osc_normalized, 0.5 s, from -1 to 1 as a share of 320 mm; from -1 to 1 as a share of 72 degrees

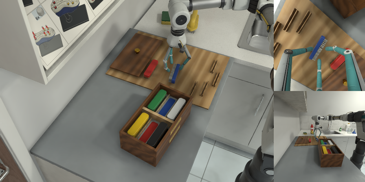R 446 -400 66, 0 0 -100, 100 -2 0, 52, tips 0 -32 200, 28 16 200, -28 16 200. Base. Camera 301 682 1087, 20 -64 -74, -96 -29 0

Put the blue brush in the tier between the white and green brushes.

[0.000, 0.001, -0.089, 0.000, 0.000, 0.000, 0.41, 0.000, 0.000, 0.000, 0.000, 0.000, 0.000, 0.000, 0.000, 0.000, 0.000, 0.000, 0.000]
